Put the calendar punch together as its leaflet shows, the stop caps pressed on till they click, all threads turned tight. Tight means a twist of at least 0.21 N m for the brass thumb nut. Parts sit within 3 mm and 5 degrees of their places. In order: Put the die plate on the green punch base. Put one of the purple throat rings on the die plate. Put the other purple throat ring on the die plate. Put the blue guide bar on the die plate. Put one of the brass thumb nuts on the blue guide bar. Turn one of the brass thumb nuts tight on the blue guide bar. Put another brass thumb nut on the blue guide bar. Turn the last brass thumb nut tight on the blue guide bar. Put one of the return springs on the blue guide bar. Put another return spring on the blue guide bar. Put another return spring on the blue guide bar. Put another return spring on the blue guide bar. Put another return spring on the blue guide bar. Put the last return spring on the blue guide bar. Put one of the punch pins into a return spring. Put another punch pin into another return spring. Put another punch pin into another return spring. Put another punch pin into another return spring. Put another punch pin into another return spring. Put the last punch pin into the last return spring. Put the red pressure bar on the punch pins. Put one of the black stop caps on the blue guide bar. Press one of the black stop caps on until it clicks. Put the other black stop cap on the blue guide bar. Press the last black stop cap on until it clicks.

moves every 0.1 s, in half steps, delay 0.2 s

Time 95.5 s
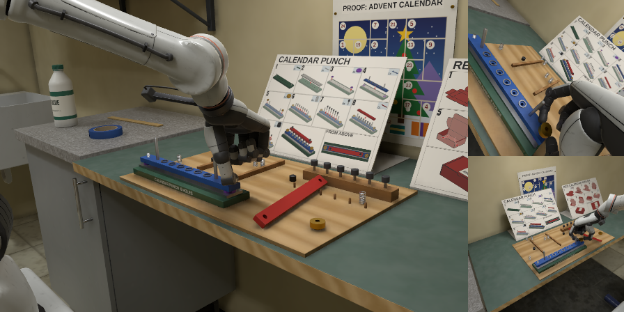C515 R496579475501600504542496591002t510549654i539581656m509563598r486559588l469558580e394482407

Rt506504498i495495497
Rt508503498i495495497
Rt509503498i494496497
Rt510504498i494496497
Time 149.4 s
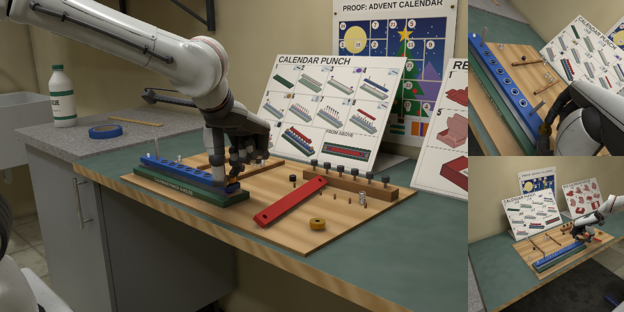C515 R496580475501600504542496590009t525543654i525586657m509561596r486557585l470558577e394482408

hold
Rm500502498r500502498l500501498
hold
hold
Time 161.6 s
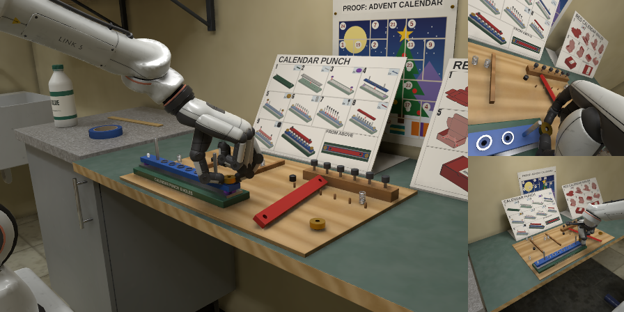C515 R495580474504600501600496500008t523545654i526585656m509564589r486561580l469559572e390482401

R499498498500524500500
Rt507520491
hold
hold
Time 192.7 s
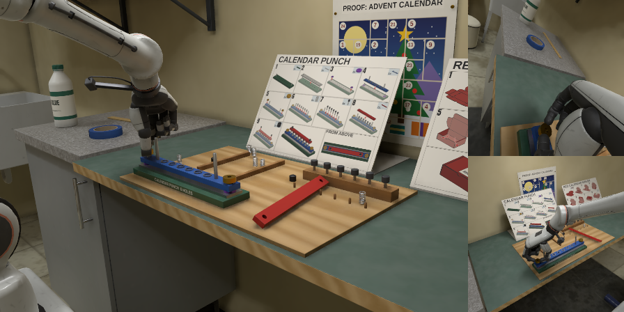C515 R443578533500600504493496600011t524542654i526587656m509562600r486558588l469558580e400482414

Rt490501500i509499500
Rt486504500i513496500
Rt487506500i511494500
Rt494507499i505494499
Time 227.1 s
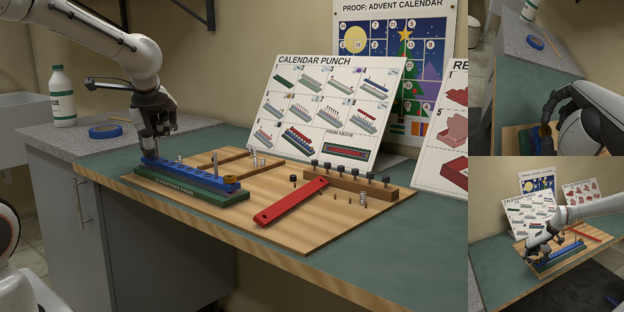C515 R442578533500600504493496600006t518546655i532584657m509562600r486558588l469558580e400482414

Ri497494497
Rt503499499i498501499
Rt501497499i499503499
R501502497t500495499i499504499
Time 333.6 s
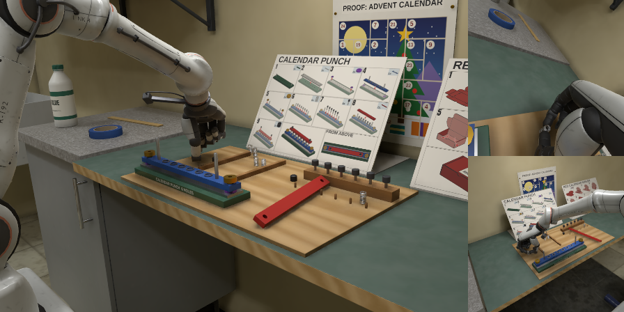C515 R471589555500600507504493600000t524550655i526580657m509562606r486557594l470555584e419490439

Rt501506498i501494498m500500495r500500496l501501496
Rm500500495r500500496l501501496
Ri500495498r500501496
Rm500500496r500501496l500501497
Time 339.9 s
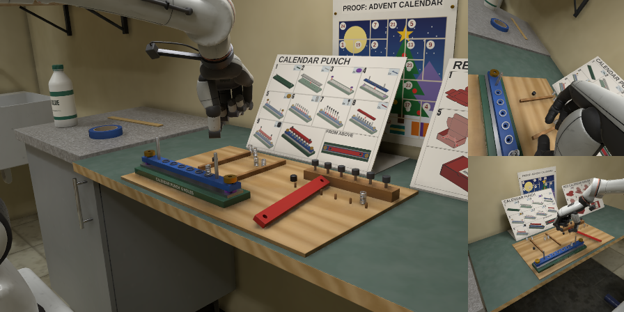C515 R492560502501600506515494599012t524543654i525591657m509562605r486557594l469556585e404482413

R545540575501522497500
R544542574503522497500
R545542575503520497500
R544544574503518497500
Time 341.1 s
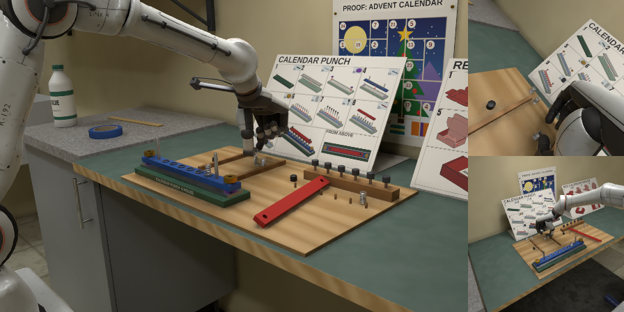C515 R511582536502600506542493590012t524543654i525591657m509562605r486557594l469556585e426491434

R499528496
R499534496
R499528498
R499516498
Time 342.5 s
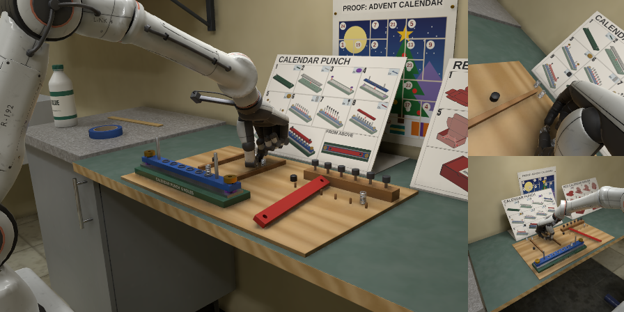C515 R511589535503600507542493590003t524549655i525584657m509561605r486557594l469556585e428491435

Rt500499500i500499500
Rt500501499i500498498m500500499r500500498l501500499
Rt501504498i501496497m500500496r500500496l501500496
Rt501506497i501495497m500499495r500500496
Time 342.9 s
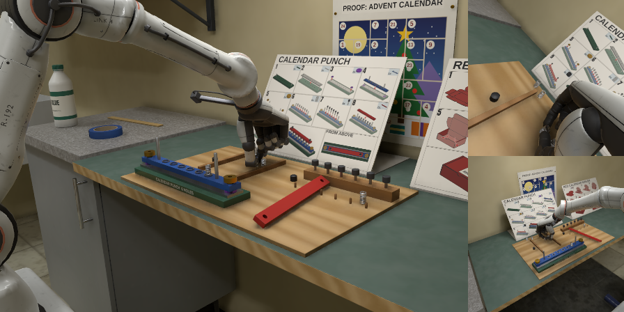C515 R511589535503600507542493590000t524550655i526580657m509561605r486557594l469556585e428491435

Ri501496498m500500495r500500496l501501496
Rt501506498i501495498m500500495r500500496l501501496
Rm500500496r500500496
Rm500500496r500501496l500501497
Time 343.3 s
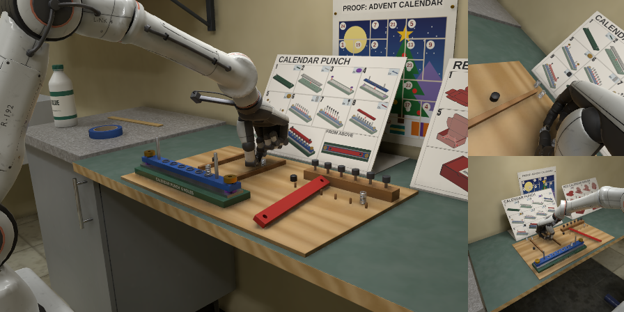C515 R511589535503600507542493590000t525550654i526579656m509561600r486557590l470556581e428491435

Rt500505498m500500496r500501496l500501497
Rm500500496r499501496l500501497
R494486494m500500496r499501496l500501497
R486466484
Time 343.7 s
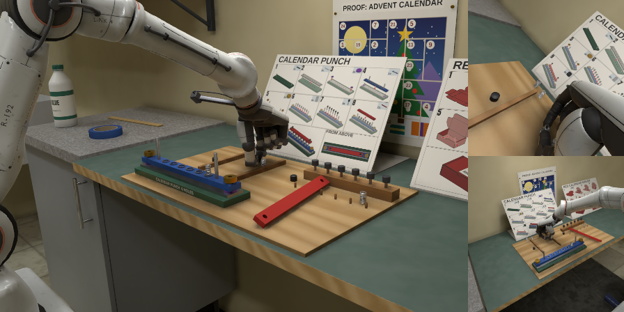C515 R511589535503600507542493590000t525551654i526580656m509561595r486558584l470558576e428491435

R471452464500498500500m500502498r500502498l500501498
R452454440500496500500
R440460425500494500500
R434466419500494500500m500501499r499502499
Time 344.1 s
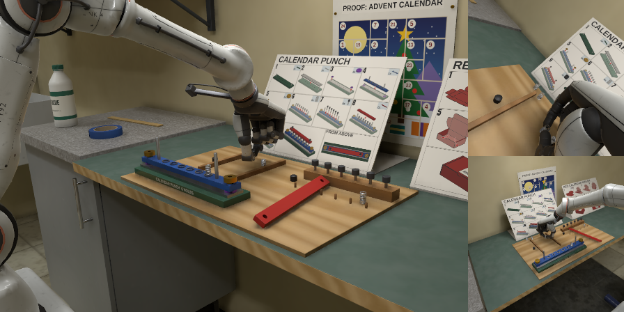C515 R507582530503600507542492591000t524551654i526580656m509563590r486559580l469559573e420487428

R433470417498494501500
R432472420497492503500
R432476420497492503500
R433482415497494503500
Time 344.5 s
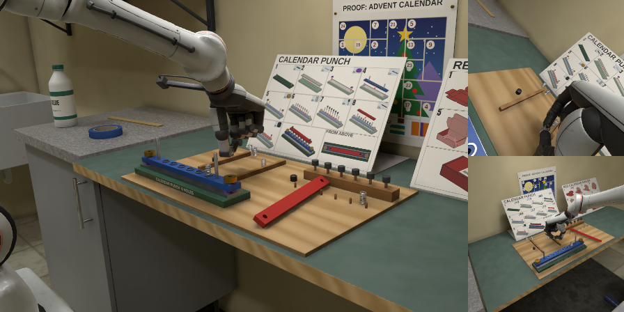C515 R495576515504600508538491592000t524551654i526580656m509564589r485561580l469559573e407483416

R444500430497494503500
R464524457
R482532479
R495518491
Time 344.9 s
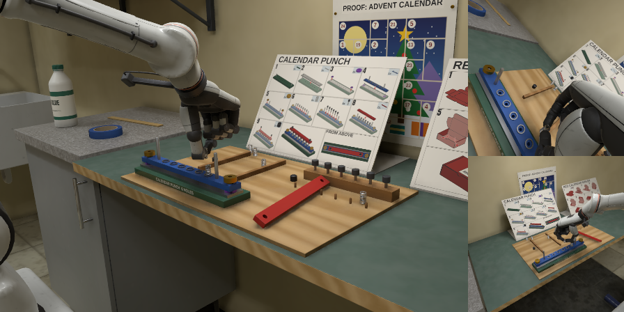C515 R480573497503600508534491594000t524551654i526579656m509564589r485561580l469559572e389482403

hold
hold
R500508500
R498514501
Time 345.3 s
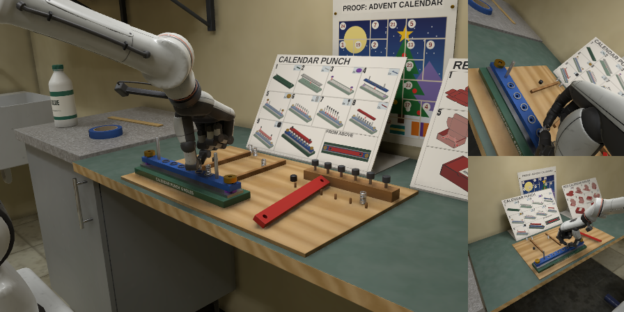C515 R479577495502600507534492594000t524551654i526580656m509564589r485561580l469559572e390482404

R497510499
R499502498
hold
hold
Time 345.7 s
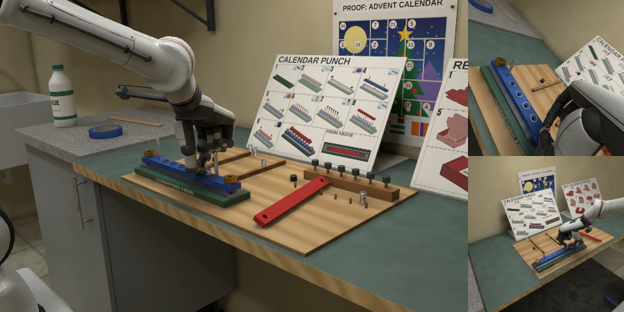C515 R478579496502600507534493594000t524551654i526580656m509564589r485561580l469559572e390482404

Rt500502499i500497499
Rt499500500i500499500
Rt500499500i500501500
Rt500499500i500502500
Rt501498500i500502500
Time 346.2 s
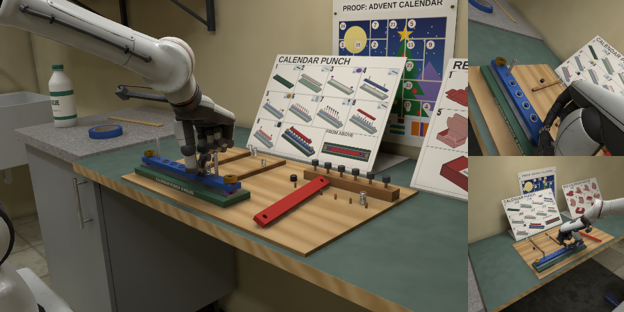C515 R478579495502600507534493594001t524550654i526580657m509564589r485561580l469559572e390482404

Rt500497500i500503500
Rt500495500i499506500m500499506r500497504l501498503
Rt500497500i499506500m500499508r501496505l500498504
Rm500499508r500498508l501497508
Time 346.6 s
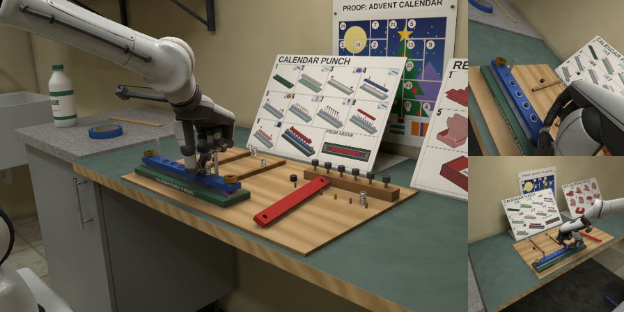C515 R478579495502600507534493594005t524547654i526583657m509564589r485561580l469559573e390482404

Rm499500508r500499505l500499505
Rm499499508r500500503
Rm500499505r500500503l501500502
Rm500500503r500500503l501500502
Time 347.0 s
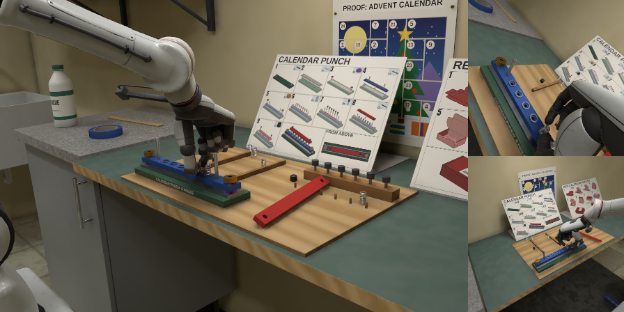C515 R478579495502600507534493594009t524545654i525589657m509562600r486557588l469556580e390482404

Rm500500502r500500503l501500502
Rr500500503l500500502
Rr500500503l500500502
hold
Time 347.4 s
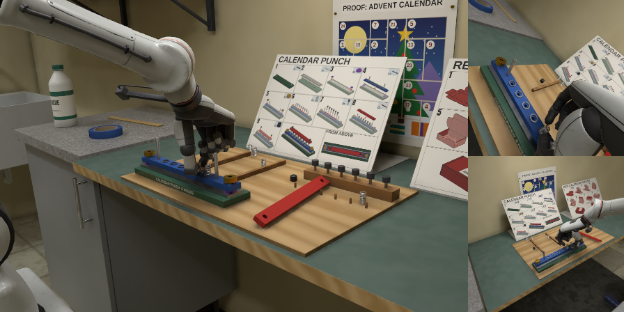C515 R478579495502600507534493594009t524545654i525589657m509561605r486557592l469556583e390482404

R500486500t500498501i500502500l501499501
R503462503
R515452525t500498500
R530462555500502500500
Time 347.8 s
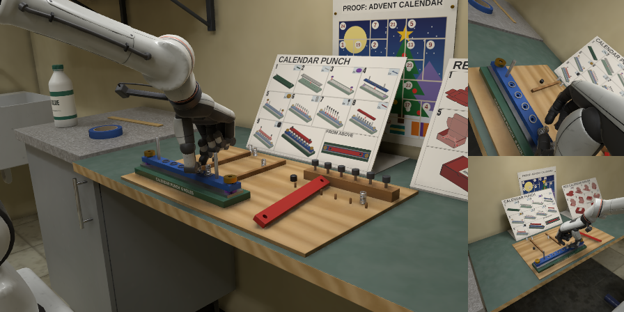C515 R479575496502600507534493594011t524544655i525590657m509561605r486557594l470555584e390482404

R542480579
R547498587500504500500
R548510589
R546514590504504499500
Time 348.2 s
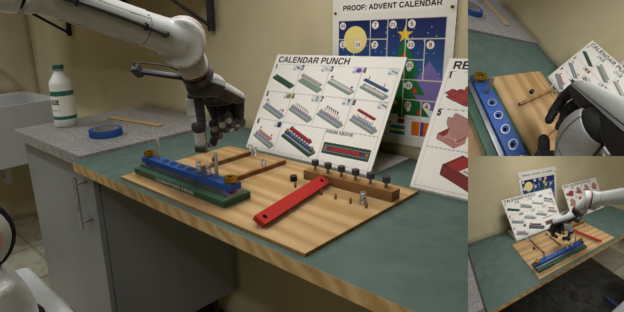C515 R487570511502600506535494593012t524543654i525591657m509561606r486557594l470555584e401482412

R547514587503506497500
R545514588503506497500
R546514590504506499500
R547514587
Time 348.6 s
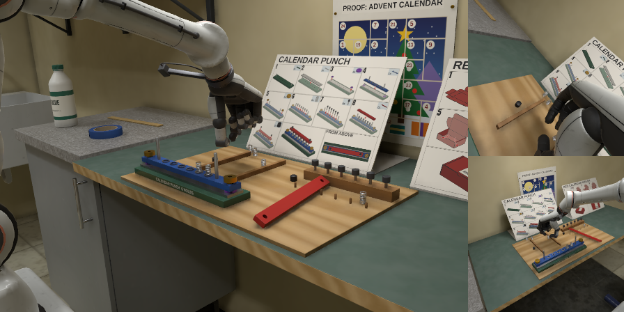C515 R497574531502600505538494592012t524543654i525591657m509561606r486557594l470555584e416485426

R547516587503504497500
R547518587503504497500
R538522574
R526526552503502497500
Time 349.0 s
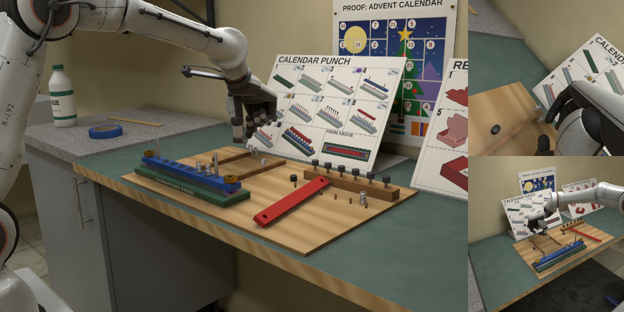C515 R506577548502600505541495591012t524543654i525591657m509561606r486557594l470555584e425492438

R514522529
R506510511
hold
hold
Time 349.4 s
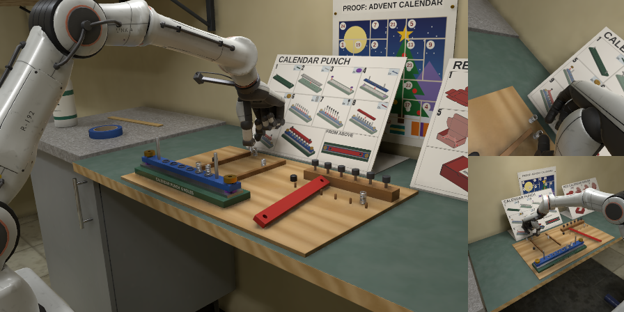C515 R511582559502600505542494591012t524543654i525591657m509561606r486557594l470555584e433499447

hold
hold
R499512496
R499526496
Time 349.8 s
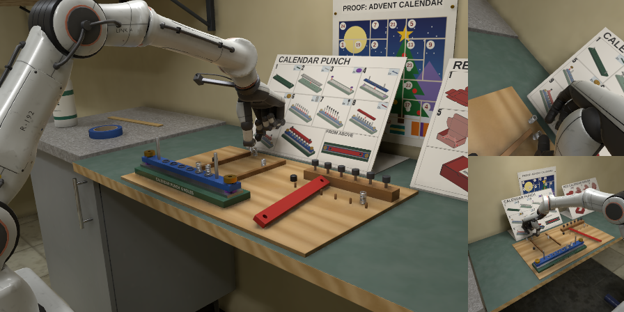C515 R512582559503600506542493591012t524543654i525591657m509561606r486557594l470555584e433499447

R499534496
R499528498
R499514498
R499504498
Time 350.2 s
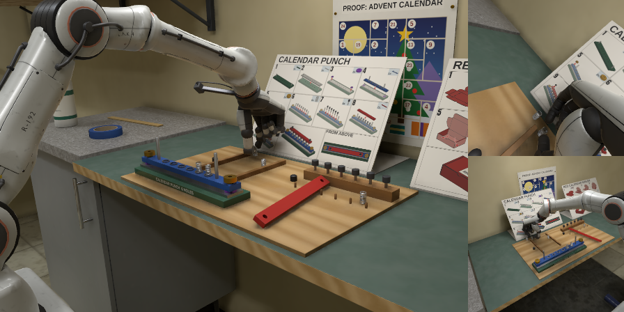C515 R512588559503600506542493591012t524543654i525591657m509561606r486557594l470555584e433500448

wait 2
Rt500506500i500495500
hold
Ri500494499
Rt500502500i501494499
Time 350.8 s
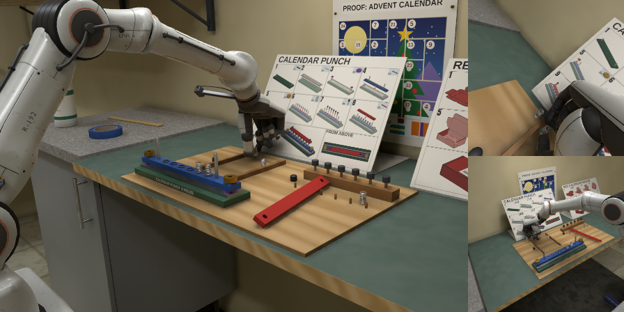C515 R512589559503600506542493591011t524544654i525590657m509561606r486557594l470555584e433500448

Rt500501500
Rt500502500i501495500
Rt500503500i500496500
Rt500504500i500495500
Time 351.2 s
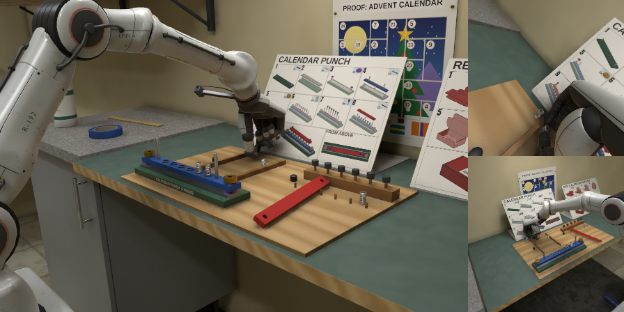C515 R512589559503600506542493591002t524549654i526583656m509561605r486557594l470555584e433500448

Rt500500499i500499499
Rt501502498i501497498m500500497r500500497l500501498
Rt501504497i501495497m500499495r500500496l501500496
Rt501505498r500500496l501501496
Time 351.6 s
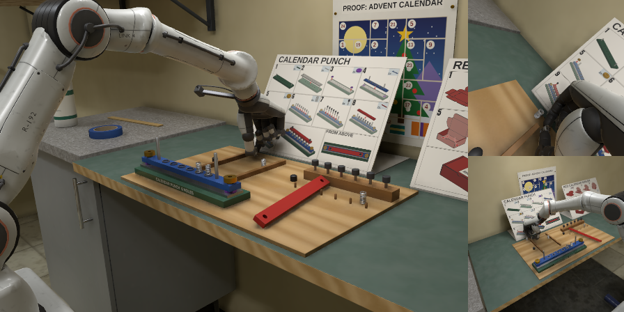C515 R512589559503600506542493591000t524550655i526580657m509561605r486557594l470555584e433500448

Rt500506498i500495498m500500495r500500496l501501496
Rm500500495r500500496l501501496
Ri501495498r500501496
Rt501505498m500500496r500501496l500501497
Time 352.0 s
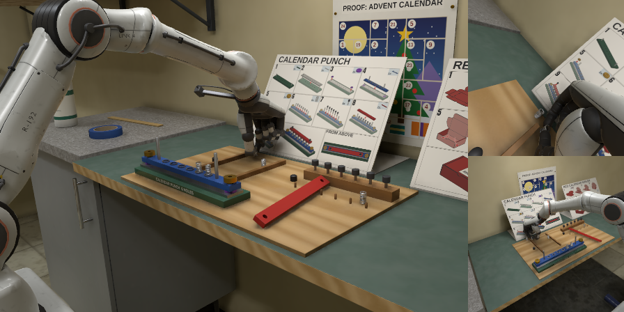C515 R512589559503600506542493591000t524551654i526579656m509561599r486557588l470557579e433500448

Rm500500496r500501496l500501497
R494488489
R485468475m500501496r499501497l500501497
R470456455
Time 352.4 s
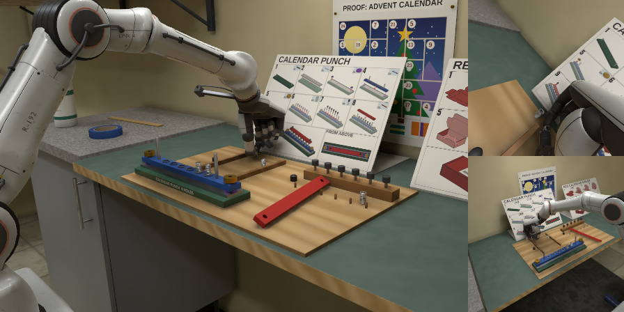C515 R511589558503600506542493591000t524551654i526579656m509561593r486558583l470558575e433499448

R453462430m500502498r499502498
R443472414
R439476409m500502499r500502498l500501499
R438480407499500503500
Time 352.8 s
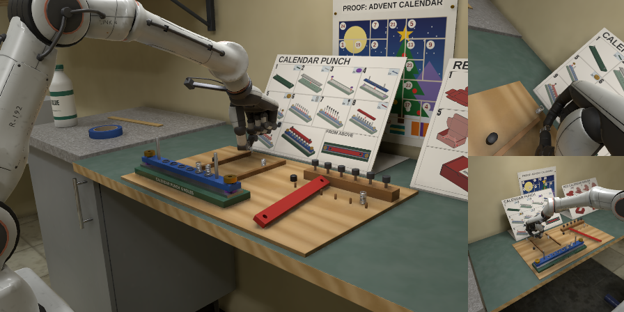C515 R504582547504600507542492590000t524551654i526579656m509563590r486559581l469559573e422490435

R436480408
R436480408
R438480407
R438484407
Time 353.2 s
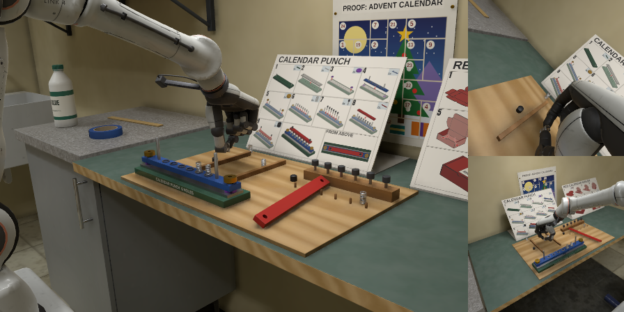C515 R492578530504600508542491590000t524551654i526579656m509564589r486560579l469560572e411484423

R436486408
R445498420
R463514443
R481522469
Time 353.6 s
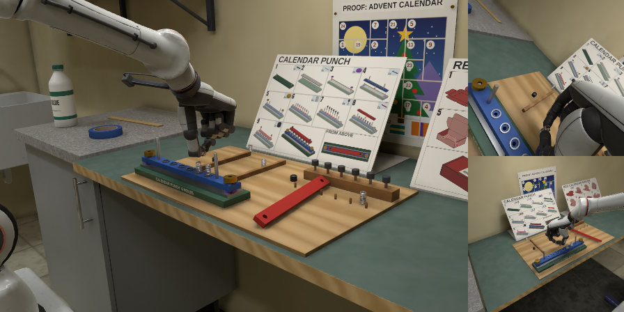C515 R478574510504600508542491590000t524551654i526579656m509564589r486560579l469560572e394482406

R491512486
R499502496
R500500500498500501500
hold
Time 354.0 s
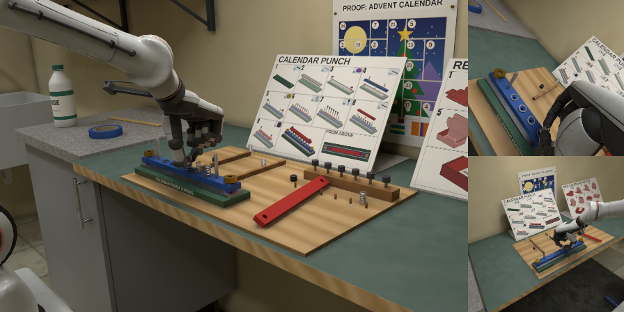C515 R472577501503600507542492590000t524551654i526579656m509564589r486560579l469560572e388483400

hold
R501506497
R501512497
R500510500
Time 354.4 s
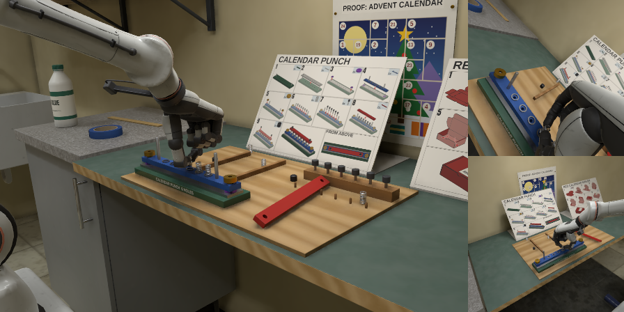C515 R473577501503600507542493590000t524551654i526579656m509564589r486560579l469560572e388483401

R500504500
hold
hold
Rt501504499i501496498
